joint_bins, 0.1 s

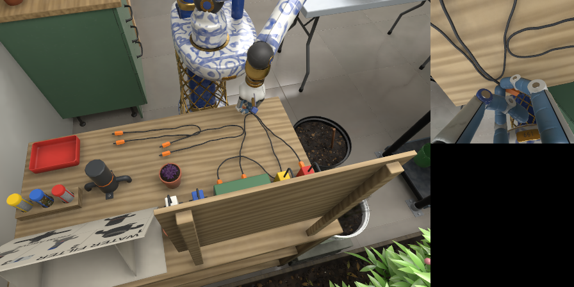R joints -70 58 -74 130 70 59 86, 392 62 57, -3 -2 -100, -71 -71 4, 12, tips 0 28 100, 8 0 140, -7 0 139. Torso joints 538. Base. Camera 955 -207 818, -51 13 -85, 25 97 0

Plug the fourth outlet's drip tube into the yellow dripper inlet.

128 123 127 125 122 125 110 19 128 128 128 128 128 128 128 128 128 128 128 128 128
